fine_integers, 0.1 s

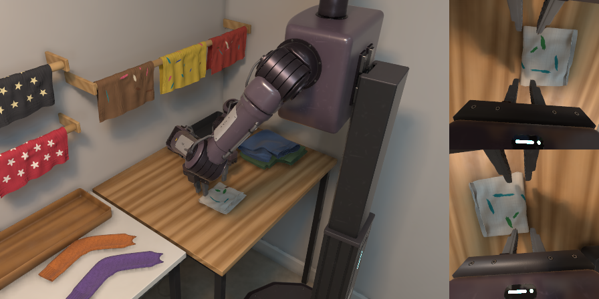R 407 -52 848, -2 14 -99, 100 -7 -3, 26. L 415 61 848, -4 -14 -99, -100 6 4, 23. Base. Camera -287 1061 1822, 44 -72 -54, -84 -53 3
40739,-5178,84805,-22133,-20559,-1173,2574,41451,6102,84758,20658,-21932,1071,2340,0,0,0

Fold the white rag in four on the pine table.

40728,-5180,84726,-22137,-20563,-1173,2574,41477,6098,84728,20656,-21932,1076,2340,0,12,6
